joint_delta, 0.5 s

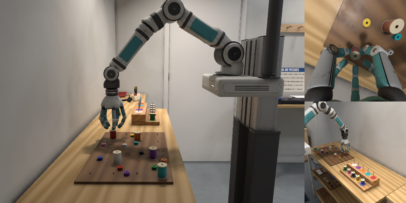R joints -9 50 91 0 39 -62, 637 87 78, 0 0 -100, 33 95 0, 46, tips 0 -31 146, 29 -9 147, 18 25 146, -18 25 147, -29 -10 147. Torso joints 808. Base. Camera 455 1190 396, -1 -98 -18, -100 1 1

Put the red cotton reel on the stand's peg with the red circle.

R501529491500480500486t500508501i492503500m495493501r505493500l507503500 B500500500
